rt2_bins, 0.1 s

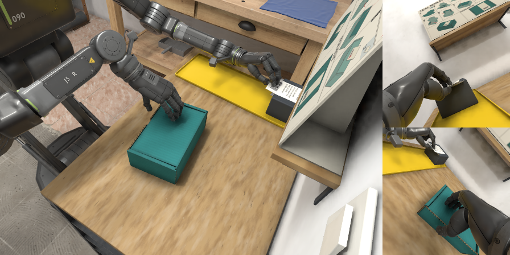R 493 26 84, 9 2 -100, 94 34 9, 63, tips 15 8 124, 21 85 125, 4 86 125, -13 86 122, -27 88 109. L 720 323 84, 84 -28 -47, -48 2 -88, 0, tips 15 -41 124, 24 -53 125, 6 -55 125, -10 -40 64, -21 -39 58. Base. Camera 788 -374 611, -28 57 -77, 86 51 7

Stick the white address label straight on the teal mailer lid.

0 128 128 128 128 128 128 93 128 128 128 128 128 128 128 128 128 128 128 128 128 128 128 128 128 129 128 128 128 255 128 129 128 128 128 128 128 128 128 128 128 127 128 128 127 128 128 128
